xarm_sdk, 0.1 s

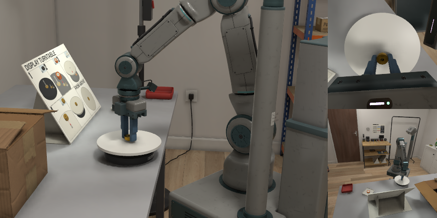R 380 187 69, 0 0 -100, -100 0 0, 28. Base. Camera -662 1036 580, 69 -66 -30, -69 -73 2
arm.set_servo_cartesian([379.7, 186.9, 69.4, 180.0, 0.2, -89.8])
arm.set_gripper_position(218)
base.move(0.0, 0.0, 0.0)

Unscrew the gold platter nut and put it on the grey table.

arm.set_servo_cartesian([379.7, 187.0, 70.3, 180.0, 0.2, -67.3])
arm.set_gripper_position(0)
